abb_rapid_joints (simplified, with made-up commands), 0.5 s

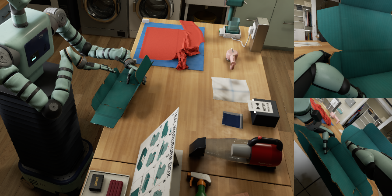R joints 56 15 -61 124 53 -128 111, 380 73 991, 24 9 -97, 91 33 26, 26, tips 47 87 63, 22 120 82, 3 131 83. L joints 16 26 -4 98 80 -49 28, 540 181 917, 21 -79 -58, -97 -7 -25, 78, tips 21 1 104, 18 -88 105, 3 -90 105. Torso joints 277. Base. Camera 1010 -1021 1966, -23 70 -67, 94 33 2
T_ROB_R: MoveAbsJ [56.3,14.7,-60.6,124.4,53.1,-128.1,111.2], v10, fine, tool0;
T_ROB_R: g_MoveTo 25.9;
T_ROB_R: Set_thumb [46.8,87.3,62.5];
T_ROB_R: Set_index [22.3,120.4,81.7];
T_ROB_R: Set_middle [3.0,131.2,82.7];
T_ROB_L: MoveAbsJ [16.5,26.4,-3.9,97.6,79.8,-49.2,28.2], v10, fine, tool0;
T_ROB_L: g_MoveTo 77.8;
T_ROB_L: Set_thumb [21.5,1.3,104.3];
T_ROB_L: Set_index [18.1,-88.4,104.5];
T_ROB_L: Set_middle [3.5,-89.8,105.5];
Set_torso [276.6];
Set_base [0.0,0.0,0.0];

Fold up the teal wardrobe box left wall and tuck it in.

T_ROB_R: MoveAbsJ [60.4,18.0,-58.6,119.3,52.0,-119.1,105.9], v100, fine, tool0;
T_ROB_R: g_MoveTo 24.8;
T_ROB_R: Set_thumb [46.9,86.7,62.8];
T_ROB_R: Set_index [22.3,119.8,82.2];
T_ROB_R: Set_middle [3.8,128.9,85.6];
T_ROB_L: MoveAbsJ [16.1,26.1,-4.0,97.6,79.7,-48.8,26.8], v10, fine, tool0;
T_ROB_L: g_MoveTo 80.6;
T_ROB_L: Set_thumb [10.3,10.2,101.4];
T_ROB_L: Set_index [18.0,-89.0,104.7];
T_ROB_L: Set_middle [3.5,-90.0,105.4];
Set_torso [275.5];
Set_base [-0.2,0.0,0.0];
